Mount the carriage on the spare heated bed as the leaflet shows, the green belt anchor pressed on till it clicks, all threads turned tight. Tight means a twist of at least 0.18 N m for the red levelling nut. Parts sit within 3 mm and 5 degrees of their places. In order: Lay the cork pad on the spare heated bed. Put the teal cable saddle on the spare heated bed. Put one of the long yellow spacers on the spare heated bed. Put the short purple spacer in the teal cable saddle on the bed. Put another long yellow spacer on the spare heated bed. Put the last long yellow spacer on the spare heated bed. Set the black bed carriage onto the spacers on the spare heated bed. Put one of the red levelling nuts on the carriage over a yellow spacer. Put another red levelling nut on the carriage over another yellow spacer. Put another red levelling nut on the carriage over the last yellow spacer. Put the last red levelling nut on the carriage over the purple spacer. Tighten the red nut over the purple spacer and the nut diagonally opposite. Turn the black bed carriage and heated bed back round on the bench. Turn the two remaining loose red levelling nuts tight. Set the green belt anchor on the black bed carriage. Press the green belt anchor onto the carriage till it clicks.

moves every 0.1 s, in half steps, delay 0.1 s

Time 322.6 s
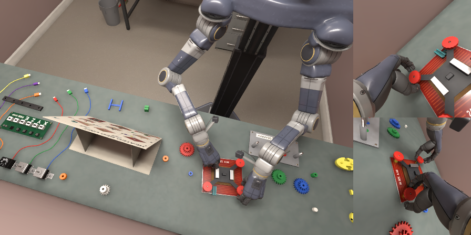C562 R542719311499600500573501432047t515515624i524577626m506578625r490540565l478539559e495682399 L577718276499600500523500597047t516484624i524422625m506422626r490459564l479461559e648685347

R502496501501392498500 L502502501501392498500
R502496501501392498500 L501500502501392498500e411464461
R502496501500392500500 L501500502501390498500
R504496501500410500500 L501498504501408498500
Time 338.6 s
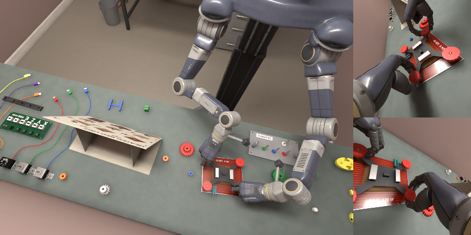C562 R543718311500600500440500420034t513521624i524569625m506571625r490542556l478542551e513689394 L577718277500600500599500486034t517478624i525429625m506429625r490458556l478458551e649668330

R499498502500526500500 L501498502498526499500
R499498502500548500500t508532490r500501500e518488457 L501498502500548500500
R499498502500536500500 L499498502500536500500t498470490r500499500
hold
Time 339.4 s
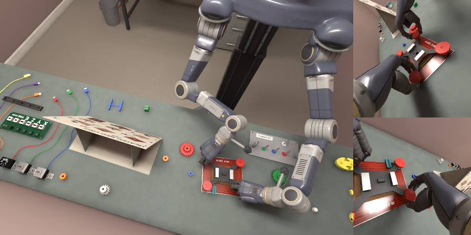C562 R543718311500600500423500436034t513521624i524569625m507571625r490543556l478541551e516688388 L576718277500600500593500464034t518478624i524429625m506429625r490457556l478458551e644664326

R499498502500534500500 L503498503501534498500
R499498502500536500500t510533489 L501498502501536498500
L501498502500520500500
R498498501500506500500
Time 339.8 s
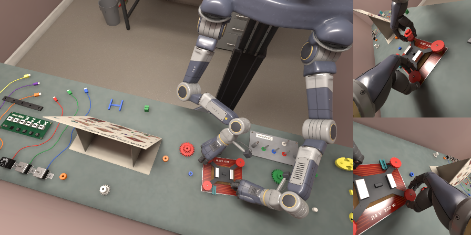C562 R543718311500600500413500450034t513521624i524569625m507571625r490543556l478541551e519687385 L576718277500600500585500448034t517478624i524429625m506429625r490457556l478458551e638660323

hold
Rt512533489
Rt506517496i498492498m499492497 Lt497484496i499509498m500508498
Rt499500500i500499500m500499500 Lt500499500i500501500m500501500
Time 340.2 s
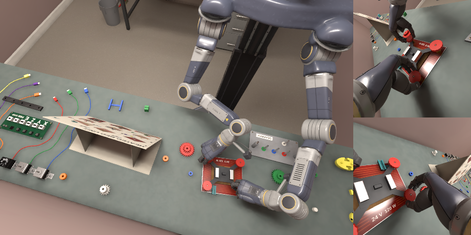C562 R543718311500600500412500452034t513521624i524569625m507571625r490543556l478541551e519687384 L576718277500600500584500446034t517478624i524429625m506429625r490457556l478458551e637660323

Rt500499500i500502500m500501500 Lt500501500i500499500m500499500
R499498504t501498500i500503500m500503500 Lt500502500i500497500m500497500
Rt501498500i500504500m500504500 Lt499503500i500497500m500497500
Rt501494500i500508500m500508500r500499502l500499501 L501498504t499508500i500493500m500493500r500501502l500501501
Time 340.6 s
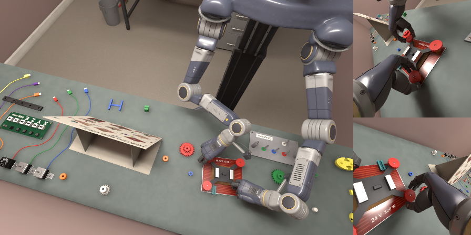C562 R542718311500600500412500452039t512517624i525571625m507572626r490543556l478541551e519686384 L576718277500600500584500446039t518480624i524427626m505427626r490457556l478458551e637659323

Rt502494500i500509500m500507500r500500504l501497503 Lt498507500i500493500m501492500r500500504l500501503
Rt502497500i499506500r500499503l501498505 Lm501495500r500501504
Ri499503500r500498506 Lt499501500i499499500l501501505
Lr500503504l501501504
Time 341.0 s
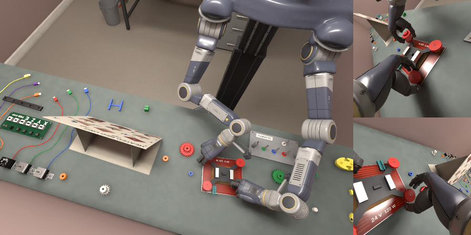C562 R543718311500600500412500452053t514512624i524580625m507580626r490542559l478539554e519687384 L577718277500600500584500446053t516487624i524419626m506419626r490457560l478459554e637659323

Rr500499505l500500502 Lr500502504l500500503
Rt501501500r500500502 Lr500501504l500500502
Rr500500502l501500502
Rl501500502 Lr500500502
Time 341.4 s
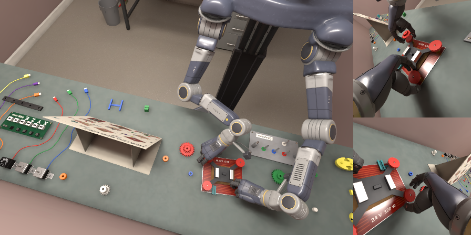C562 R543718311500600500412500452053t515512624i524581625m507581626r490540565l478539557e519686384 L577718277500600500584500446053t516488624i524419626m506419626r490460565l478460558e637659323

Ll501501501
Rl500500501
R499498502500498500500t500503500i500497500m500497500l500500501 L499498502500498500500t499497500i500503500m500503500
R501498502500486500500t500508499i500496500m500496499r500500499l501500500 L499498502500486500500t500492500i500504500m500504499r500500499
R501500502498470499500t500502500i500498500m500498500r500500499l500500501 L499498504500468500500t500497500i500502500m500503500r500499500e536518512
R501500504498448499500t500509499i500496500m500495499l500500499 L501498504500448500500t500491499i500505499m500505499r500500499l500500499
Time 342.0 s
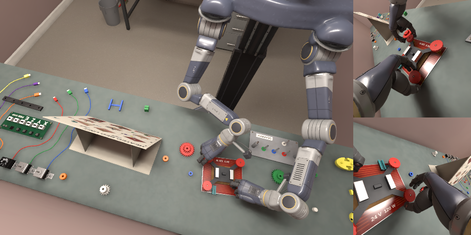C562 R543718311500600500416500446045t515517624i524578625m507578625r490540566l479539559e517687387 L576718277500600500588500452046t515483624i523423626m506422625r490460566l479461559e641662325

R499498504499438502500t500498500i500501500m500501500r500500501l500500501e465510544 L501498504500438500500t500502500i500499500m500499500r500500501l500499500
R499498502499458502500i500501500m500501500r500500501 L499498504499458502500i500499500m500499500r500500501l500500501
Rt499496500 Lr500500501l500500501
L498500499500498500500t500502500i500499500
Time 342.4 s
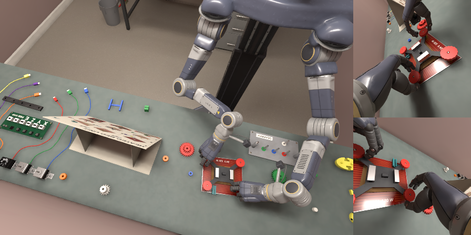C562 R543718312499600500438499421045t515517624i524578625m507577625r490540566l479539560e513689393 L576718277500600500599500484045t515483624i523423625m506423625r490460566l479461559e649668330

Lr500500499
Rt500504500i500496500m500496500l500500499 L501498502t500495500i500504500m500504500
Rt500505500i500495500m500495500 L501498504500502500500i500505500m500505500
R501498504500502500500t500505500i500495500m500495500 L501498504t500495500i500505500m500505500
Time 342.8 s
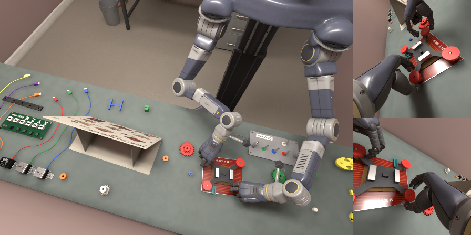C562 R543718311499600500439500421046t515516624i524577625m507576625r490540566l478539560e513689393 L576718277500600500599500485045t515483624i524423625m506423625r490460566l479461560e649668330

R499498502500504500500t500499500i500495500m500495500 L499498502500504500500t500499500i500505500m500505500
Ri500495500m499500500 Lt500501500i500505500m500501500
R499500502500504500500i500495500m500501500 L499498502498504499500t500494499i500503499m500502499l500500499
Rt501505499i500498499m500497499r500500499 L501498502498504499500t501480496i499507498m500507498r500499498l500500498
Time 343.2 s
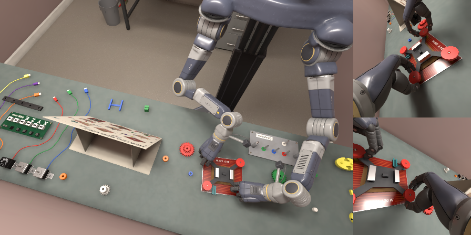C562 R543718311499600500438500422039t515517624i524570625m506572625r490540566l478539559e513689393 L576718277500600500599500483038t515482625i524429626m506428625r490460566l479461560e649667329

R499498504500506500500t501516498i499494498m500492498r500500497l501501498 L501498502500506500500t502471492i499512497m500512496r500500497l501500497
R499498504500510500500 L501498502500510500500t501478495i499510498m500510497r500500497
R499498502500518500500t501516497i499491498m500492497r500500497l501501497 L499498502500516500500t501478495i499512498m499511497r500500497l501499497
R499498502500524500500t502519496i499490498m499490497r500500497 L499498504500524500500t500476493i498514497m499513496r500500497
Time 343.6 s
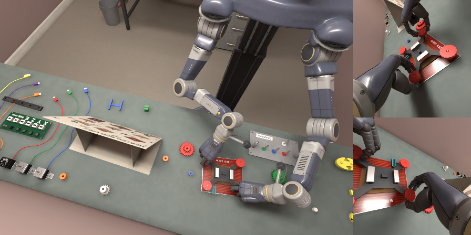C562 R543718312500600500434500425036t514520624i524570625m506571625r490540564l479540558e514689392 L576718277500600500598500478035t516478624i524428625m506428625r490460563l479461557e648666329

R499498502498524499500t504522495i498489498m499489497r500500497l500500498 L501498504500526500500t499472491i498515496m500514495r500500497l500500498
R499498502498522499500t506525494i498488497m499487496r500500497l500500498 L501498504500522500500t499469490i498517495m500514495r500500497l500500498
R497498503500514500500t508528492i498487496m499486495r500500497l500500498 L501498504500514500500t497470490l500500498
Rt509530491m499485494l500501498 Lr500499497l500499498
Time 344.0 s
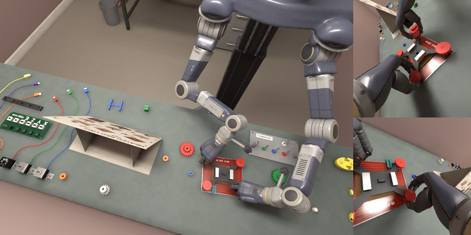C562 R543718311500600500422500437034t510520624i524568625m506570625r490540561l479540555e516688388 L576718276499600500593501462034t520478624i523428626m505429625r491460560l479460554e643663326

Rt510530491r500501497l500501498 Lt495470490m501514495l500499498
Rl500501498
R498498501500504500500 L501498504501504498500t494470490r499499499l500499499
R498498501500514500500t511530491r500501499l500501499 L501498504501512498500
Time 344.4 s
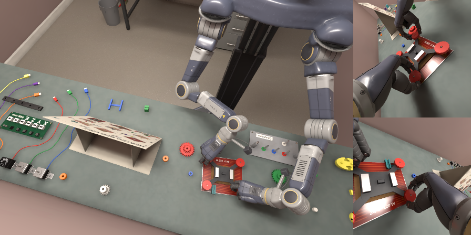C562 R543718312500600500421500438034t510520624i525567625m506570625r490541557l478541552e517688388 L576718277499600500592501460034t520477624i523428625m505429625r491459557l479459552e642663326

R498498501500520500500 L503498505500520500500
R498498501500516500500 L503498505500516500500t493470490r500498499
Rt513531491r499502499
Lt492470490
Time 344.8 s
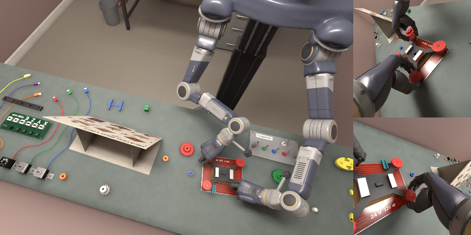C562 R543718312500600500416500446034t510520624i525567625m506570625r490542556l478542551e518687386 L576718277500600500588501452034t519477624i523428625m505429625r490458556l478458551e639661324

hold
R499498502499504502500 L501498504498504499500
R499498502499512502500 L501498504498514499500t492470490m501514495
R498498501498520499500t514531490i497487496 L501498504500522500500
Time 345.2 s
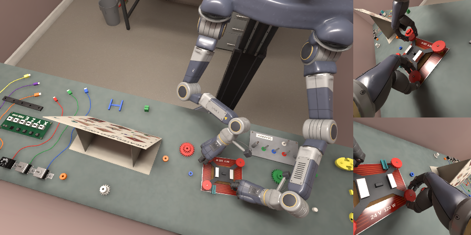C562 R543718312500600500415500447034t511520624i525567625m506570625r490543556l478542551e519687386 L576718277500600500587500451034t518478624i523428625m505429625r490457556l478458551e639661324

R498498501498516499500
hold
L503498505500504500500t492470490
hold
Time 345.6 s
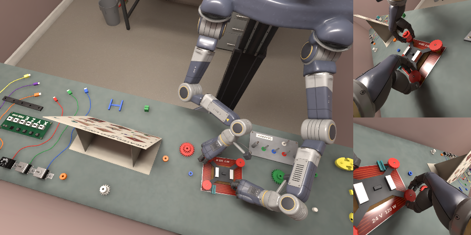C562 R543718312500600500411500455034t513520624i524567625m506570625r490543556l478542551e520686384 L576718276500600500583500444034t516478624i523428625m505429625r490457556l478458551e636658323

hold
R498498501500500500500t505523494i498491498m500489497 L503498505501500498500t496478493i499513497m501511496
R498498501500498500500t502508499i499497499m500496499 L503498505501498498500t498492498i500504499m500504499
R499498502500496500500t500499500i500501500m500501500 L503498505498498499500t500501500i500499500m500499500
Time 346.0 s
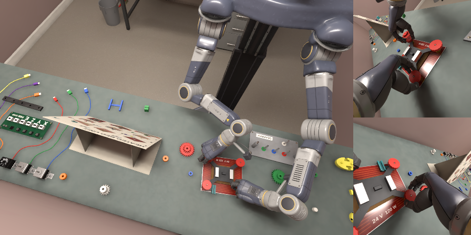C562 R543718312500600500411500454033t518520624i524567625m506570625r490543556l478542551e520686384 L576718277500600500583501444034t514478624i524428625m506429625r490457556l478458551e636658323

R499498502500496500500t500498500i500502500m500502500 L503498505498496499500t500502500i500498500m500498500
R499496504500496500500t500498500i500503500m500504500 L503496503500496500500t500503500i500497500m500497500
R499492504500496500500t501497500i500504500m500504500 L501492502500496500500t500504500i500496500m500496500
R499478502t499494499i500510500m500508500r500498504l501498503 L501478502t500508500i500493500m501492500r500502504l500502504
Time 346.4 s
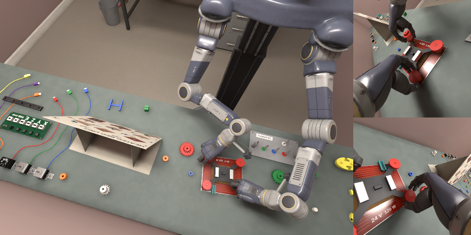C562 R543718312500600500413500451041t518516624i524570625m506573625r490543556l478542551e519687385 L576718277500600500585500447041t515481624i524425625m505425625r490457556l478458551e638660323

R499460504500496500500t498496500i500509500r500499503l500499503e490488485 L506464502t500506500i500495500l500501503
R493448510500488500500t498498500i500507500m500505500r500498506l500499504e479490492 L522450496m501497500r500502506l501502506e522480489
R482448520500480500500t498501500r500500504l500499502 L541442488
R472460527500472500500t499501500r500500504l500500502 L559450483r500500504l501501504
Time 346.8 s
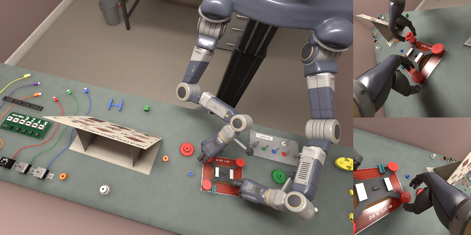C562 R542710312500600500415500447053t516512624i524579625m506580625r490541560l478541554e517685383 L578711276500600500585500448053t514487624i524419625m506419625r490459560l478460555e641658323

R464474534500466500500r500500502l501498503 L567462481r500500502
R460486539500464500500r500500502 L563474484r500500502
R458494540500462500500r500500502l501499503 L549482489r500500502l500500501
R458498538500462500500e482520578 L526490495
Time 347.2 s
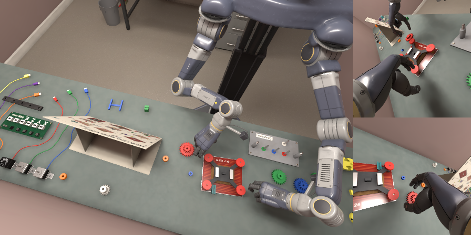C562 R534704319500600500430500428053t515512624i524580625m506581625r490541564l478539558e510689394 L592702272500600500585500448054t514488624i524419625m506419625r490459564l479461559e648654322

R458500538500462500500r500499501e491518578 Lr500501501
R458500540500464500500e501518577
R458500540500464500500
R458500540500464500500
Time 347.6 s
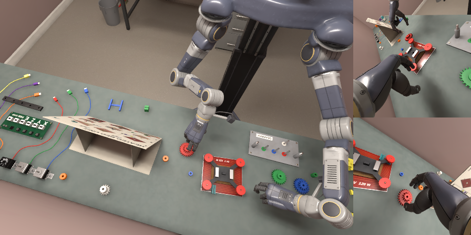C562 R524704328500600500457500410053t515512624i524580625m506581625r490540566l479539560e510694416 L595701271500600500585500448054t515488624i524419625m506419625r490460566l479461560e649653322

R458500540499464502500
R458498538499462502500
R456498538500462500500
R456500540502464501500e494494536
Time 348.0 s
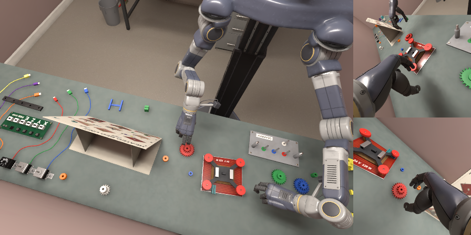C562 R516704335500600499481499402053t515512624i524580625m506581625r490540566l479539560e514696426 L595701271500600500585500448054t515488624i524419625m506419625r490460566l479461560e649653322

R456500540502464501500e483490533
R458500540500462500500e475488528
R460500541500462500500
R458500540500464500500
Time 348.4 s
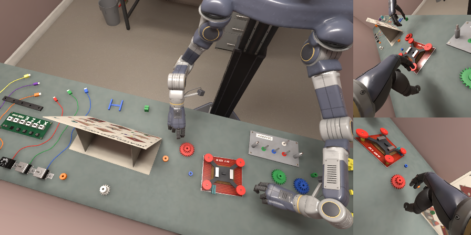C562 R507704343500600500509500400053t515512624i524580625m506581625r490540566l479539560e512694433 L595701271500600500585500448054t515488624i524419625m506419625r490460566l479461560e649653322

R458500540500464500500
R460500539500462500500
R460500539502462501500
R458498538502462501500
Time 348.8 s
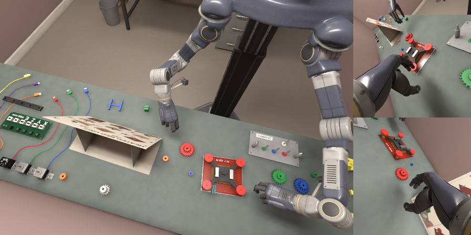C562 R497704352500600499536499407053t515512624i524580625m506581625r490540566l479539560e506691438 L595701271500600500585500448054t515488624i524419625m506419625r490460566l479461560e649653322

R458498538500464500500
R460500539500464500500
R460500539500462500500
R460500539500462500500e460468510
